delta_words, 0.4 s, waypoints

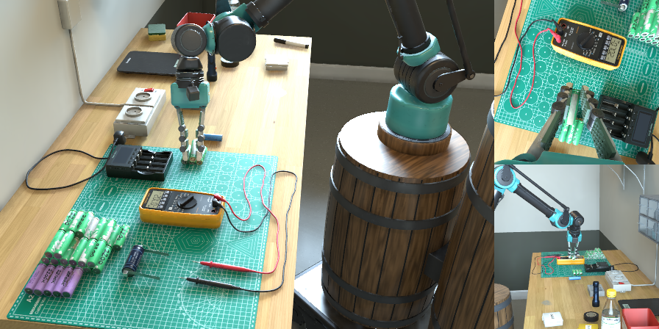R -119 721 1110, 2 93 -36, -100 4 4, 17. Camera 813, 1 56 83, 100 -1 0

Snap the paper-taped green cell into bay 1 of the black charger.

R left 62 up 2 away 11 tipaway 8 cw 38 tipleft 4 close 17
